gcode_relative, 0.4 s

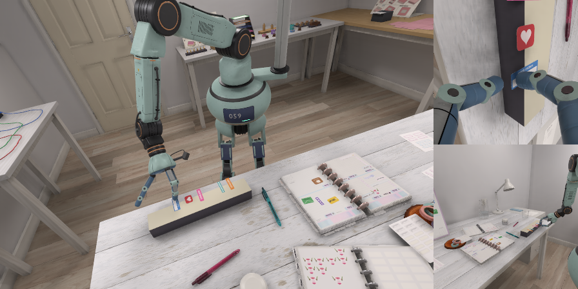R 506 -237 796, 64 29 -71, 77 -28 58, 81, tips 0 -12 147, 18 11 147, -98 57 127. Base. Camera 942 23 1353, -78 -14 -62, -6 99 -14

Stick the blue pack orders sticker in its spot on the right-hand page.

G91 G1 X8.2 Y4.1 Z5.9 A0.2 B-0.7 C0.0 S81.2
